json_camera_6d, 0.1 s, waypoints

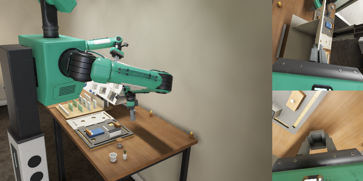R -23 176 1516, 10 96 26, 5 -26 96, 39. L -153 -210 1747, -1 90 -43, -69 -32 -65, 3. Base. Camera 757, 3 -94 -33
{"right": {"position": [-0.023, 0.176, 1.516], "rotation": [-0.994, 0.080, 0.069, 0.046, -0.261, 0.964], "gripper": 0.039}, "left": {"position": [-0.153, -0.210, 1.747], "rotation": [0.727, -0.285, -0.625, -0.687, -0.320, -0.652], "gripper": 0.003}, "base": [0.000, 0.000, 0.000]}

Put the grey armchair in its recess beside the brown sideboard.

{"right": {"position": [-0.077, 0.167, 1.518], "rotation": [-0.976, 0.176, -0.130, -0.167, -0.218, 0.962], "gripper": 0.000}, "left": {"position": [-0.153, -0.210, 1.747], "rotation": [0.723, -0.280, -0.632, -0.691, -0.325, -0.646], "gripper": 0.000}, "base": [0.001, 0.000, 0.000]}
